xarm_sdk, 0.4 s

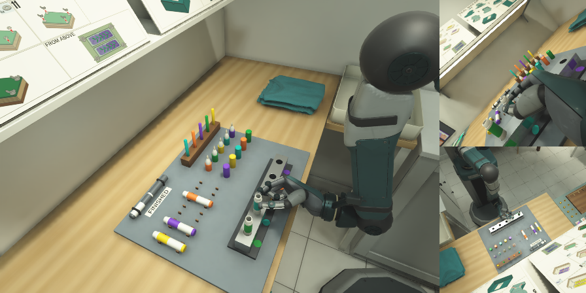R 534 115 892, 68 73 -5, 73 -69 -3, 4, tips 16 33 124, 16 60 126, 7 45 63. Camera 433 451 1383, 38 -62 -68, -87 -49 -4
arm.set_servo_cartesian([533.9, 115.2, 891.5, -146.5, -86.8, 13.2])
arm.set_gripper_position(38)
arm.move_thumb(16.2, 33.2, 124.4)
arm.move_index(15.7, 60.1, 125.5)
arm.move_middle(6.6, 44.8, 62.9)

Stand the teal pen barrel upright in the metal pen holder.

arm.set_servo_cartesian([533.7, 115.2, 886.9, -146.7, -86.7, 13.5])
arm.set_gripper_position(0)
arm.move_thumb(16.2, 40.2, 122.4)
arm.move_index(16.8, 54.1, 123.5)
arm.move_middle(6.6, 44.9, 63.0)
